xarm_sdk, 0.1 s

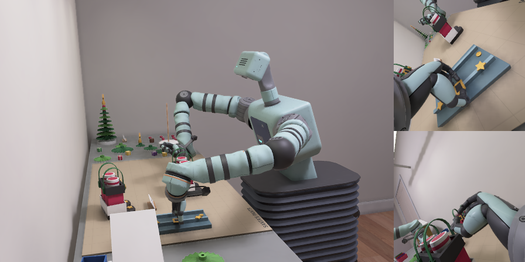R 524 -1 154, 4 100 2, 92 -4 40, 3, tips 15 29 90, 15 51 92, 5 37 62. L 563 374 27, 0 0 -100, -1 100 0, 13, tips 14 -21 90, 14 -56 92, 6 -37 58. Base. Camera 738 1494 539, -20 -96 -20, -98 22 -3
right.set_servo_cartesian([524.1, -1.1, 153.8, 87.4, -66.7, -179.8])
right.set_gripper_position(27)
right.move_thumb(14.6, 28.6, 90.3)
right.move_index(15.1, 50.7, 91.6)
right.move_middle(5.4, 36.8, 62.0)
left.set_servo_cartesian([562.8, 374.0, 27.5, -179.8, -0.2, -179.7])
left.set_gripper_position(138)
left.move_thumb(13.9, -20.6, 90.3)
left.move_index(14.3, -56.0, 91.6)
left.move_middle(5.7, -36.6, 58.2)
base.move(0.0, 0.0, 0.0)

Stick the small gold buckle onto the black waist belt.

right.set_servo_cartesian([524.1, -1.2, 153.8, 87.3, -66.7, -179.8])
right.set_gripper_position(26)
right.move_thumb(14.8, 28.8, 90.1)
right.move_index(14.9, 50.0, 91.5)
right.move_middle(5.4, 36.1, 61.2)
left.set_servo_cartesian([562.5, 373.7, 34.6, -179.8, -0.2, -179.7])
left.set_gripper_position(95)
left.move_thumb(13.9, -22.1, 89.2)
left.move_index(15.4, -52.0, 90.3)
left.move_middle(5.7, -36.6, 56.5)
base.move(-0.1, -0.1, 0.0)
